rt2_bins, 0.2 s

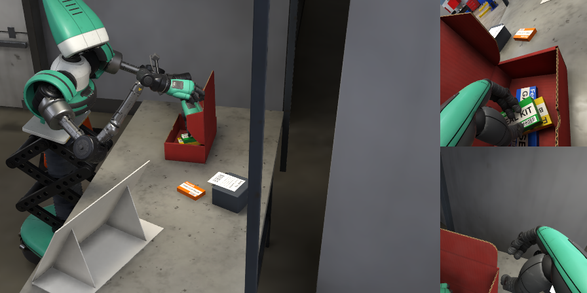R 624 -142 1083, 21 55 -81, 97 1 26, 34, tips 15 22 124, 24 71 126, 6 71 125, -10 40 66, -21 39 59. L 566 10 843, 2 -3 -100, -60 80 -3, 13, tips 14 -31 124, 24 -61 124, 6 -58 123, -10 -43 56, -22 -42 51. Base. Camera 1125 -2053 2071, -17 84 -52, 98 21 0

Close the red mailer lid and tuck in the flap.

0 133 149 153 115 118 125 165 128 128 128 128 128 128 128 128 128 128 128 128 128 128 128 128 128 128 128 128 128 255 128 128 128 128 128 128 128 128 128 128 128 128 128 128 128 128 128 128
